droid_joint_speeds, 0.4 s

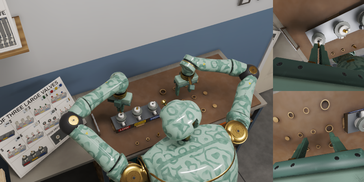R joints 128 50 -94 115 -111 117 29, 474 -209 145, 1 1 -100, 3 100 1, 62. L joints 140 34 -108 107 148 -102 60, 494 139 154, 0 0 -100, -62 -79 0, 7. Torso joints 178. Base. Camera -317 419 1348, 58 -26 -78, -40 -91 1

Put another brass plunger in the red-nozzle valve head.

[0.00, 0.00, 0.00, 0.00, 0.00, 0.00, 0.00, 0.43, -0.05, 0.01, -0.01, 0.03, -0.08, 0.05, 0.00, 1.00, 0.000, 0.000, 0.000, 0.000]
